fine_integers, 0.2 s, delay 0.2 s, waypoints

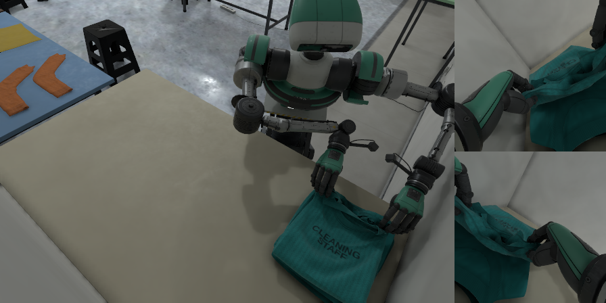R 509 118 98, 54 -5 -84, 79 -31 53, 3, tips 13 43 122, 22 61 126, 3 61 126, -13 55 122, -28 56 109. L 586 289 97, 46 -26 -85, -77 36 -52, 0, tips 22 -43 122, 24 -60 127, 4 -57 125, -13 -51 122, -28 -53 109. Base. Camera 1077 -118 852, -65 -11 -75, -22 97 5
50868,11798,9753,21987,15704,6017,318,1261,4285,12208,2213,6097,12582,301,6110,12605,-1297,5475,12207,-2805,5564,10926,58574,28933,9723,-14847,23686,-6926,42,2160,-4345,12197,2388,-6048,12665,381,-5726,12544,-1280,-5113,12158,-2767,-5316,10886,0,0,0

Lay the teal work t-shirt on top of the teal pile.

50298,12151,9123,22075,15654,5991,0,1914,6753,10986,2030,4255,11858,427,5016,12106,-1280,5371,12168,-2794,5655,10928,57865,29233,9083,-14942,23871,-6697,0,1882,-6726,10982,2020,-3953,11811,466,-4905,12160,-1283,-5124,12163,-2761,-5313,10887,-23,-54,-3
